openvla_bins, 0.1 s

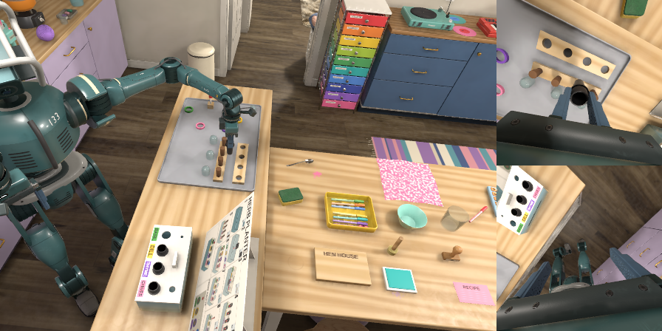R -540 125 803, -7 68 73, -67 51 -55, 110. L -73 -95 1366, -7 69 72, 10 73 -68, 30. Base. Camera 1084, 7 -69 -72

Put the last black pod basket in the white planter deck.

128 128 128 128 128 128 255 120 139 115 128 137 139 62 128 128 128
